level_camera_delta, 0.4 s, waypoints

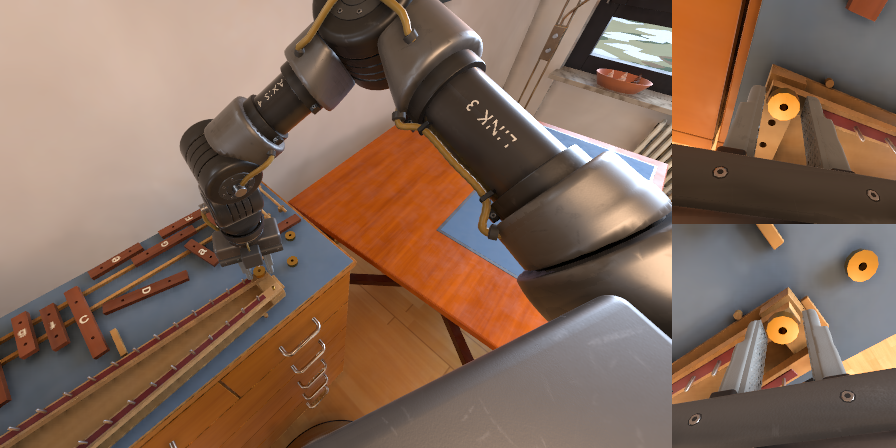R -156 514 317, 0 100 1, 94 0 34, 31. L -523 514 6, 0 100 0, 64 0 77, 31. Base. Camera 1522, 0 76 65, 100 0 0

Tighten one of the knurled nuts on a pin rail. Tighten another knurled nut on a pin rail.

R499500500500394500500 L500500500500394500500 B500500500
